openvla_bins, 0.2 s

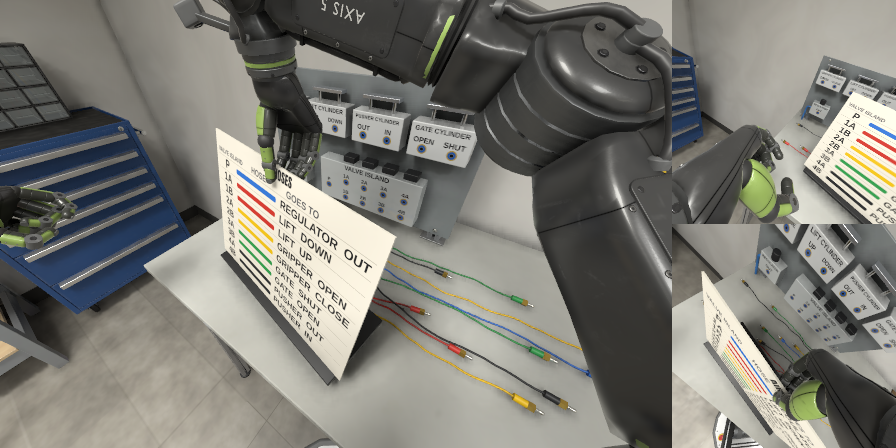R -95 -75 369, -21 94 25, 39 -15 91, 0, tips 18 43 124, 21 57 125, 4 52 125, -12 46 120, -28 52 109. L -436 4 387, 77 37 52, 19 64 -74, 15, tips 17 -25 107, 17 -68 108, 6 -44 74, -10 -40 66, -21 -39 60. Base. Camera 1343, 0 -76 -65

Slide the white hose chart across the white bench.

160 129 123 128 126 128 0 128 128 128 128 128 128 128 128 127 128 129 130 128 128 128 128 128 128 128 128 128 41 128 128 128 128 128 128 128 128 128 128 128 128 128 128 128 128 128 128
